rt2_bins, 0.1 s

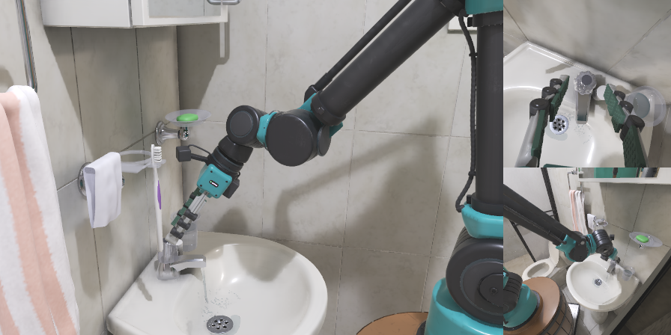R 689 260 880, 32 48 -82, 83 -55 0, 56. Camera -58 587 1288, 78 -53 -33, -56 -83 1

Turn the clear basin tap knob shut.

0 130 132 121 128 127 129 132
